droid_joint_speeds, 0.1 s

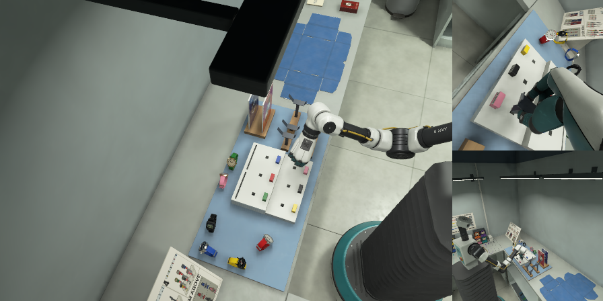R joints 26 12 92 43 -96 -67, 528 -226 97, 17 -9 -98, 30 95 -3, 2, tips 15 33 124, 16 56 125, 7 44 65, -10 41 58, -21 41 52. Torso joints 450. Base. Camera 676 464 1397, 10 -49 -87, -99 -7 -7

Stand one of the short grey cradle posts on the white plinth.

[0.38, -0.55, -0.44, -0.62, -0.05, 0.00, 1.00, 0.000, 0.000, 0.000, 0.000, 0.000, 0.000, 0.000, 0.000, 0.000, 0.000, 0.000, 0.000, 0.000, 0.000, 0.000, 0.000, 0.000, 0.000, 0.00]
